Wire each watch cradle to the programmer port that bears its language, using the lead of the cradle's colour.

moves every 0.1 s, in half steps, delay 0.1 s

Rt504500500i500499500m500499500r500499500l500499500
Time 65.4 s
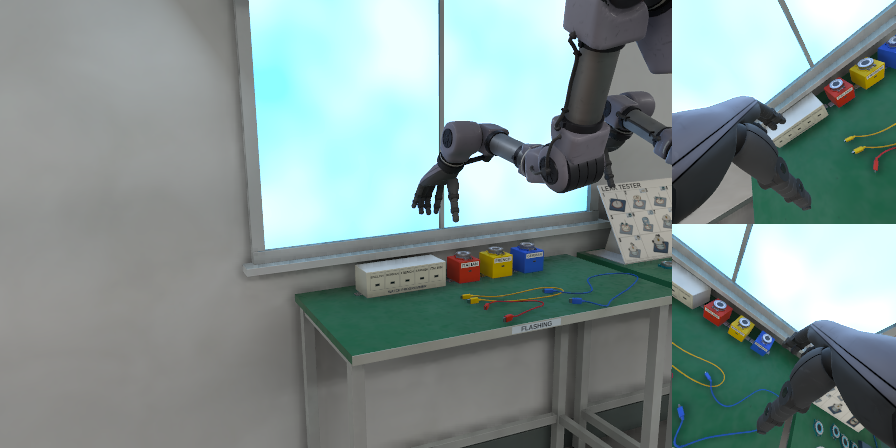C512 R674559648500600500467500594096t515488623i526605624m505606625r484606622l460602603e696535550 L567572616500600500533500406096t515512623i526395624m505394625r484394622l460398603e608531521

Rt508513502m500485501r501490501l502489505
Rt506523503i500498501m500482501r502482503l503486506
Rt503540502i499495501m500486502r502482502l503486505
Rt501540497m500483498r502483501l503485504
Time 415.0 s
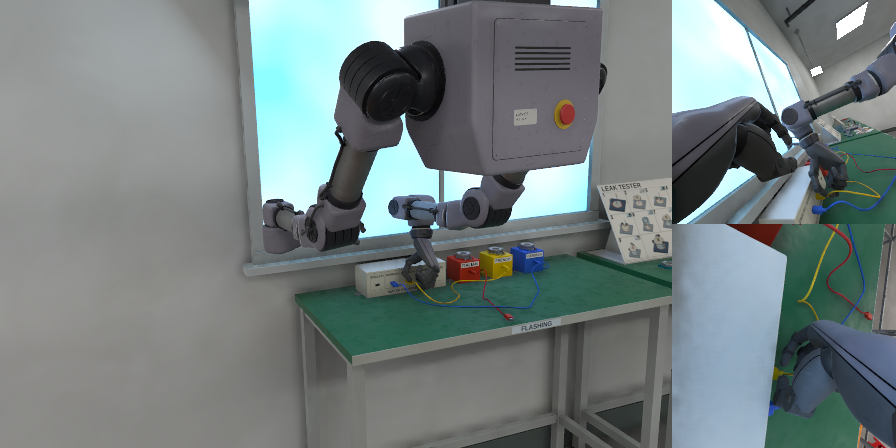C512 R551629650441580491578555471005t516532608i522561610m505544574r489540566l473538559e586563586 L513587632578555530461580455009t515471625i522437625m505457574r489460566l473463559e498560539

R510490500
R520482500500498502500
R530476496500494506500
R540478486502488512500
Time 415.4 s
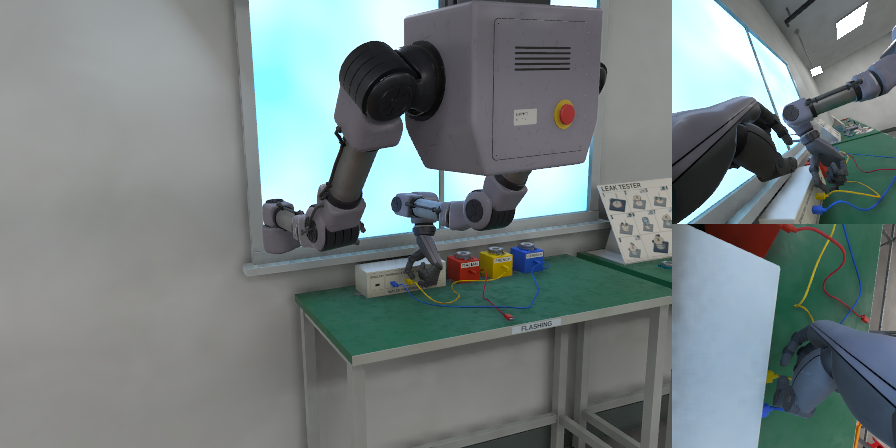C512 R553627650440579490578556472005t516532608i522561610m505544574r489540566l473538559e587564585 L513587632578555530461580455009t515471625i522437625m505457574r489460566l473463559e498560539

R546482473502482516500
R550488463504474520500
R551490459506470522500
R551492457508468522500
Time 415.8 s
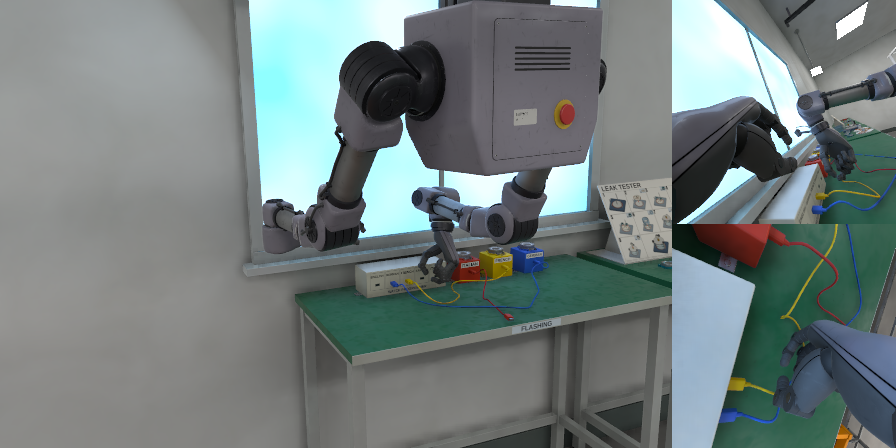C512 R563623644433572483574565485005t516532608i522561610m505544574r489540566l473538559e599570578 L513587632578555530461580455009t515471625i522437625m505457574r489460566l473463559e498560539

R549492457510468520500
R549494457512466518500
R547496457512464516500
R542498461514464514500
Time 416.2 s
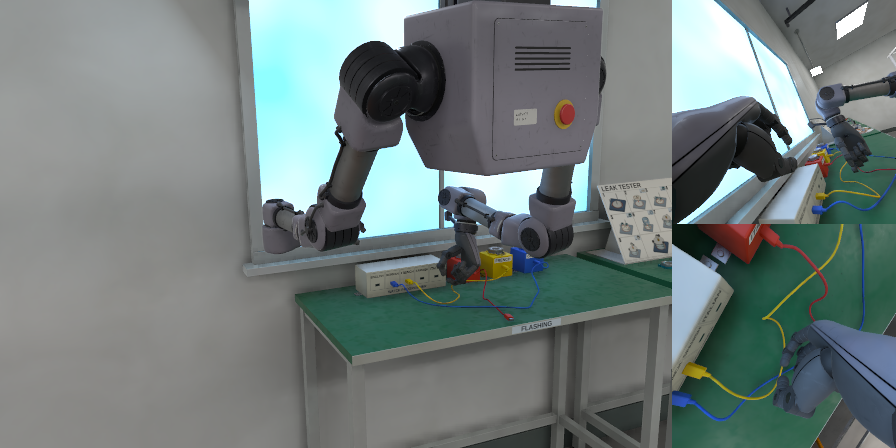C512 R573621635429565472566575507005t516532608i522561610m505544574r489540566l473538559e614576569 L513587632578555530461580455009t515471625i522437625m505457574r489460566l473463559e498560539

R536500468514466514500
R526502478514466512500
R514500490516466510500
R506500498518466510500
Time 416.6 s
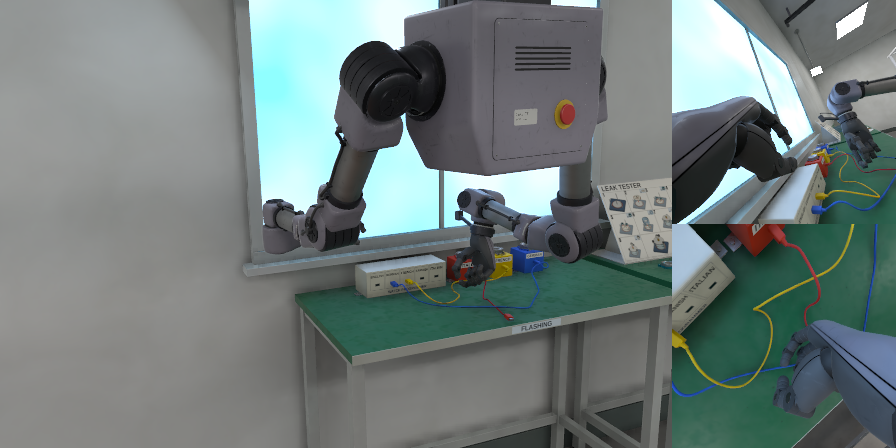C512 R579621628432562461554578530005t516532608i522561610m505544574r489540566l473538559e627577562 L513587631578555530461580455009t515471625i522437625m505457574r489460566l473463559e498560539

R502500500518466508500
R500502500516466508500
R498500500516466508500
R500500500516466508500
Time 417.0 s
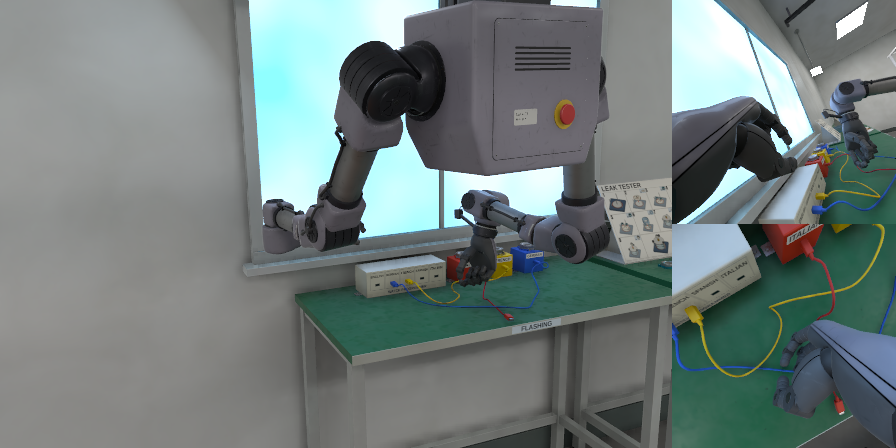C512 R580621628439564453539576552005t516532608i522561610m505544574r489540566l473538559e630577560 L513587632578555530461580455009t515471625i522437625m505457574r489460566l473463559e498560539

R500500500516466508500
R500500500518464510500
R500500500518466510500
R500500500518466508500
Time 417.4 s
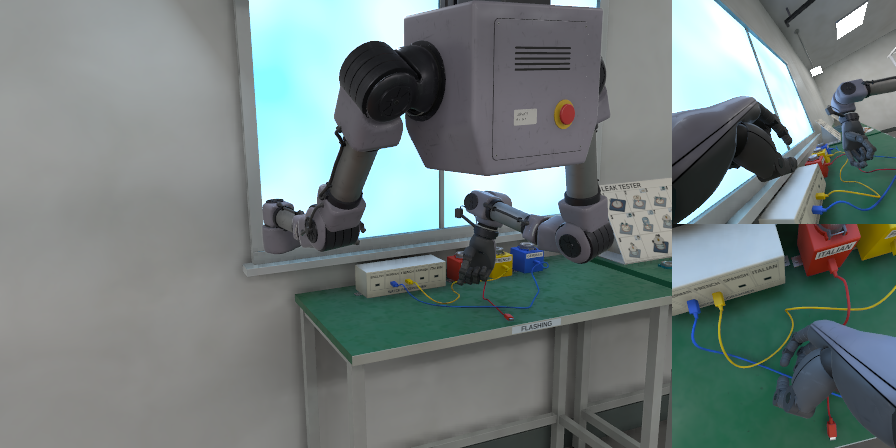C512 R580621628448567446519570569005t516532608i522561610m505544574r489540566l473538559e632576560 L513587632578555530461580455009t515471625i522437625m505457574r489460566l473463559e498560539

R498500500516466508500
R498500500516464508500
R500500500518464508500
R500500498518466510500
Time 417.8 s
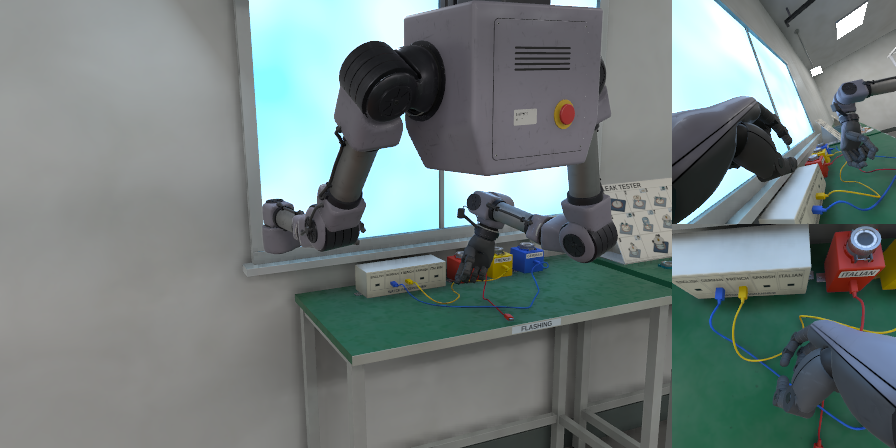C512 R580621628458571443497562579005t516532608i522561610m505544574r489540566l473538559e634576560 L513587632578555530461580455009t515471625i522437625m505457574r489460566l473463559e498560539

R498498498518466510500
R500498498516466508500
R500498498516466508500
R500500498516466510500
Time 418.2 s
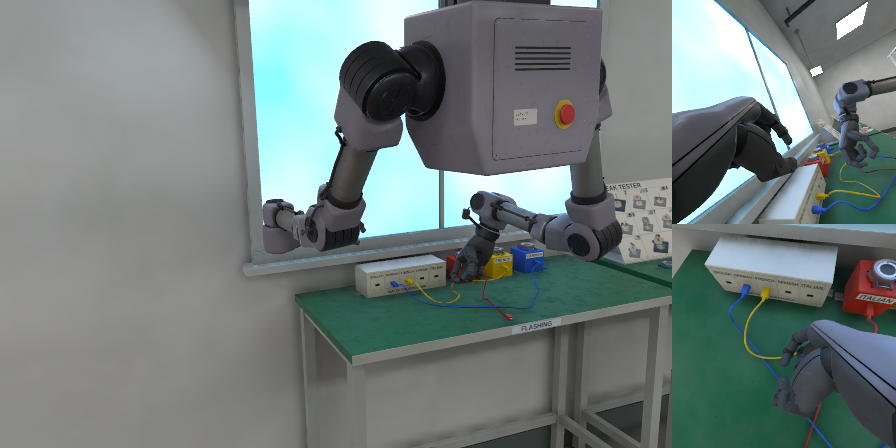C512 R581621627468576443473551582005t516532608i522561610m505544574r489540566l473538559e636575559 L513587632578555530461580455009t515471625i522437625m505457574r489460566l473463559e498560539

R500500498516466510500
R500500498518466508500
R498500498518466508500
R498500498518466508500
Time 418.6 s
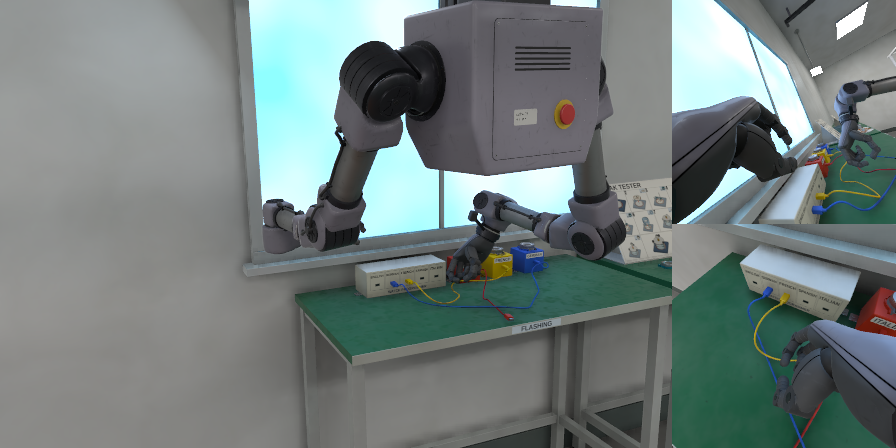C512 R581622627477581446450538578005t516532608i522561610m505544574r489540566l473538559e639575560 L513587632578555530461580455009t515471625i522437625m505457574r489460566l473463559e498560539

R500498498516466508500
R502498496516464508500
R504500494518466508500
R510504486518466508500
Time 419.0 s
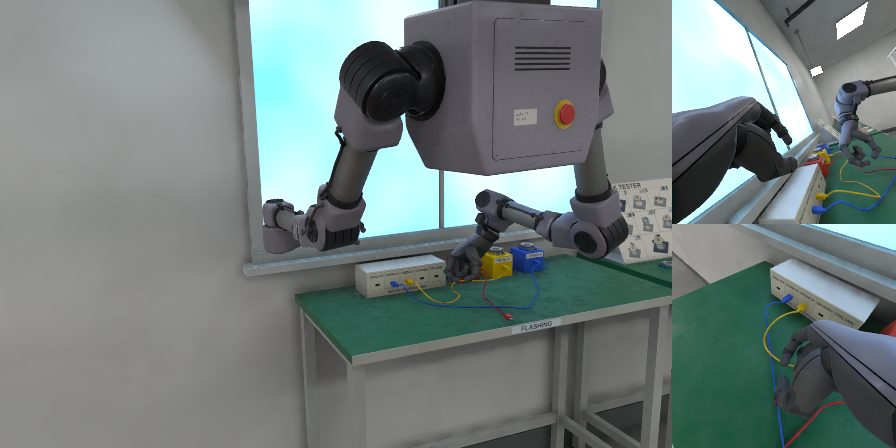C512 R581622626486586451430526567005t516532608i522561610m505544574r489540566l473538559e640574561 L513587632578555530461580455009t515471625i522437625m505457574r489460566l473463559e498560539

R520508478520468508500
R532514468522468508500
R540516460524470508500
R543516455526472508500
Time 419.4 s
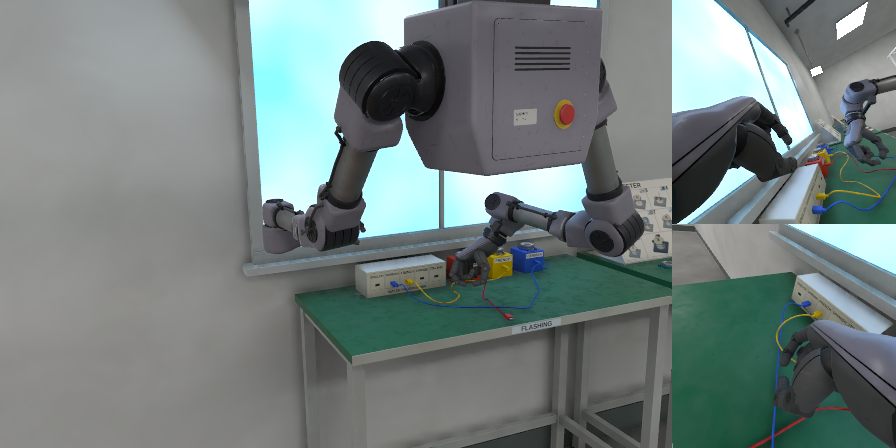C512 R586624622491592463415513551005t516532608i522561610m505544574r489540566l473538559e647572558 L513587632578555530461580455009t515471625i522437625m505457574r489460566l473463559e498560539

R545516453526472508500
R547516451526472506500
R547516453526472506500
R545516455524474508500
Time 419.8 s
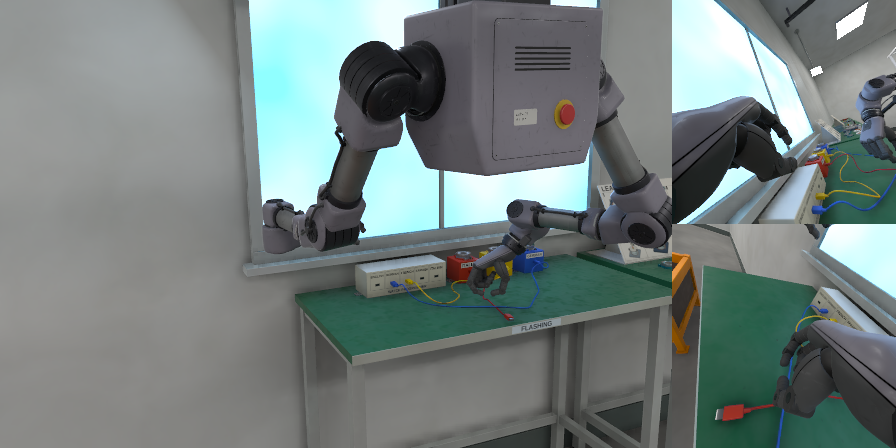C512 R596627613493598480406500534005t516532608i522561610m505544574r489540566l473538559e661566549 L513587632578555530461580455009t515471625i522437625m505457574r489460566l473463559e498560539

R542514459522478508500
R532512470516484506500
R520508480510490504500
R508504492504496502500
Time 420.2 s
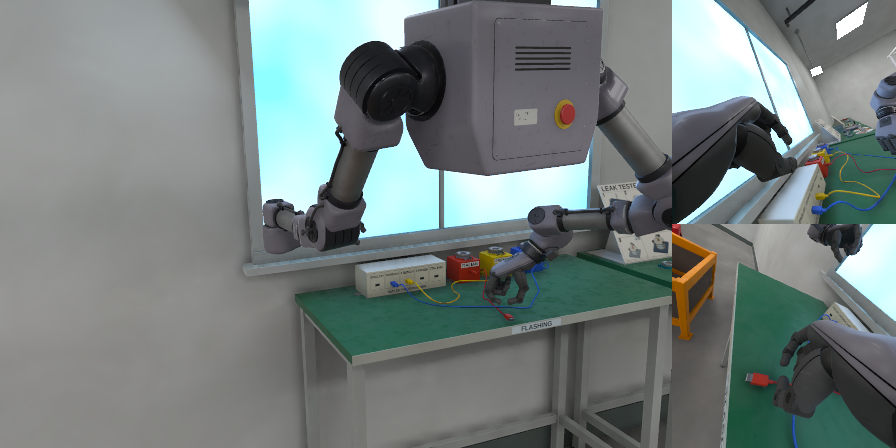C512 R603630606490599492402492520005t516532608i522561610m505544574r489540566l473538559e674557544 L513587631578555530461580455009t515471625i522437625m505457574r489460566l473463559e498560539

hold
R500500500500500500500
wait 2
R500506500496500494500
R498512502492498488500
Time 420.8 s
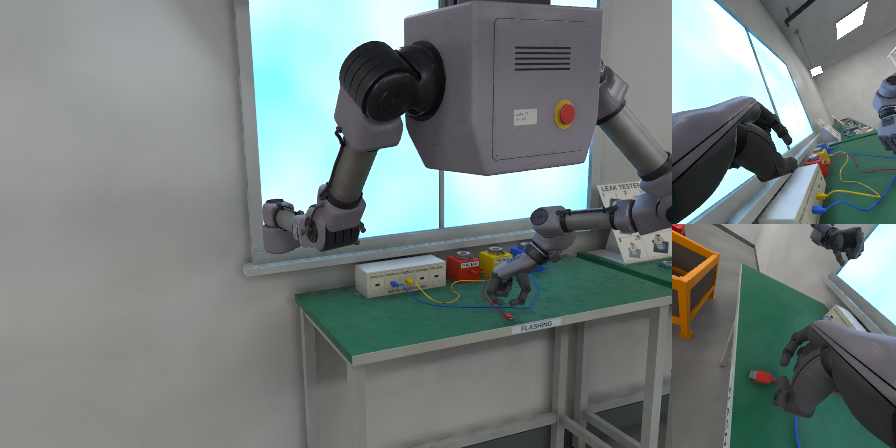C512 R604630605490599493402492518005t516532608i522561610m505544574r489540566l473538559e675555544 L513587632578555530461580455009t515471625i522437625m505457574r489460566l473463559e498560539

R496518504488498482500
R496524504488498480500
R498526500492500486500
R500522496
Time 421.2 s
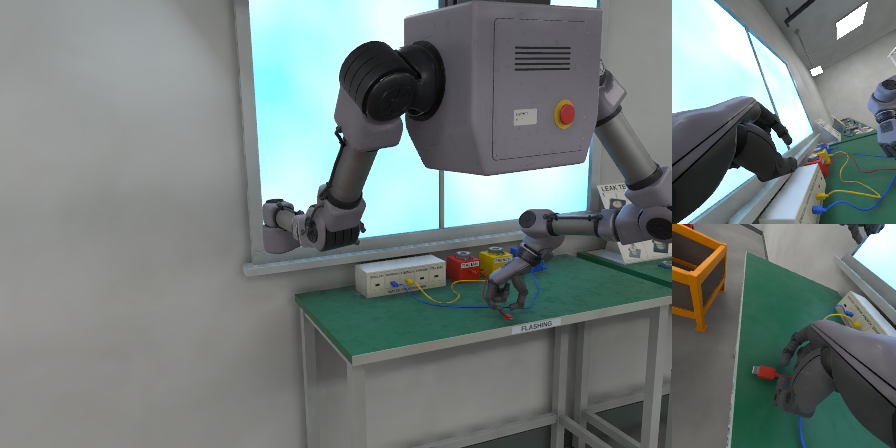C512 R604635605502599486402504517005t516532608i522561610m505544574r489540566l473538559e667562544 L513587632578555530461580455009t515471625i522437625m505457574r489460566l473463559e498560539

R502516496
R502510500
hold
hold
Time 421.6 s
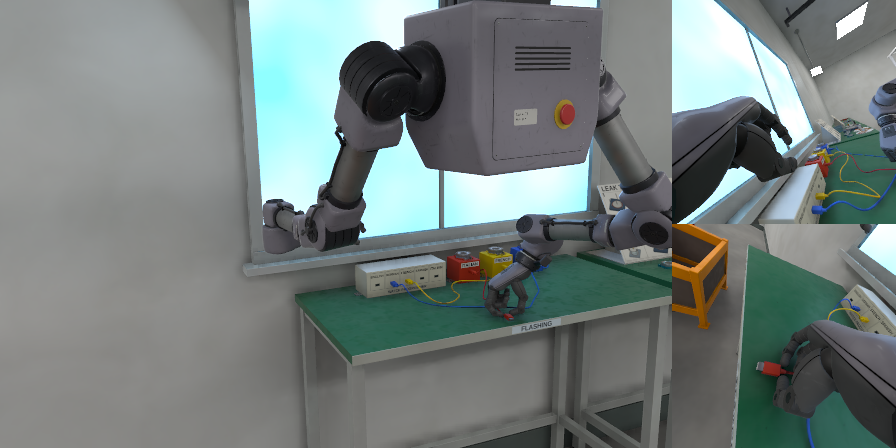C512 R604638605503599485402506518005t516532608i522561610m505544574r489540566l473538559e664565543 L513587632578555530461580455009t515471625i522437625m505457574r489460566l473463559e498560539

hold
Rt500503501i500498500
Rt500506501i500495500
Rt500506500
Ri500495500
Rt500503500i500495500
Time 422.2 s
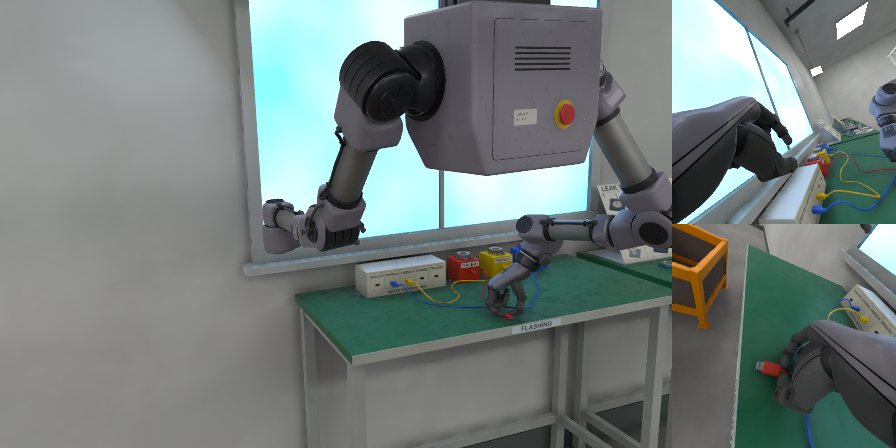C512 R604638605503599485402506518000t516537609i522557610m505544574r489540566l473538559e664565543 L513587632578555530461580455009t515471625i522437625m505457574r489460566l473463559e498560539

Ri500495500
Rt500499499i500499499
Rt501504498i500495497m500500499r500500499l500500499
Rt501507496i499493495m500500497r500500497l500500497
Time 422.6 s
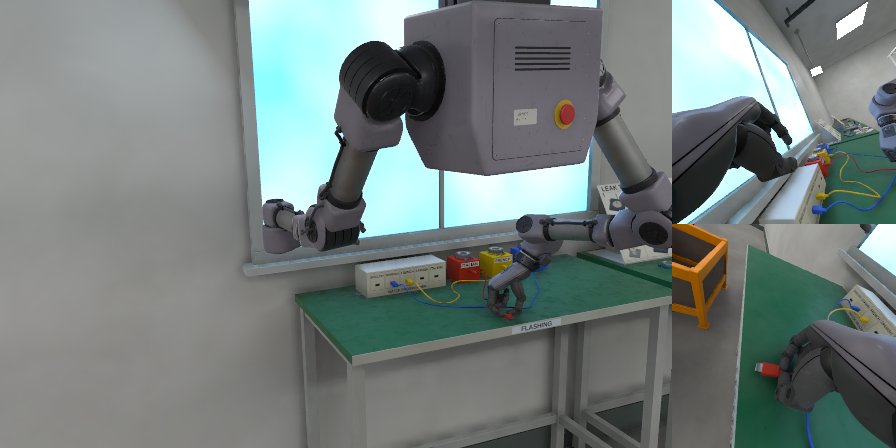C512 R604637605503599485402506518000t515538609i521554611m505544574r489540566l473538559e664565543 L513587632578555530461580455009t515471625i522437625m505457574r489460566l473463559e498560539

Rt501507497
Rm500500497r500500497
Rt501504498i500496498m500500497r500500497l500500498
Rm500500497l500500498
